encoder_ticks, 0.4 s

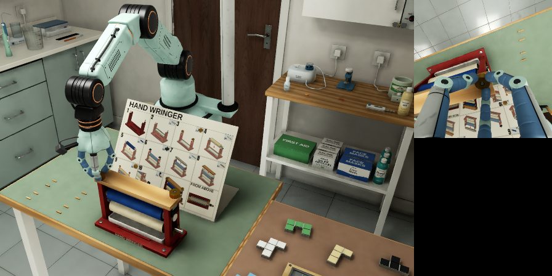R joints -12 40 67 -1 67 152, 598 133 178, 0 1 -100, -76 -65 0, 21, tips 0 -19 145, 16 4 144, -14 15 145. Torso joints 301. Base. Camera 1245 833 816, -76 -41 -50, -48 88 1
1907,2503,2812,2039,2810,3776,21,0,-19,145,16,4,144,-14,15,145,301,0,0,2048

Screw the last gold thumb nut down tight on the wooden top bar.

1905,2504,2810,2038,2813,3775,16,0,-20,145,17,5,144,-15,15,145,301,0,0,2048
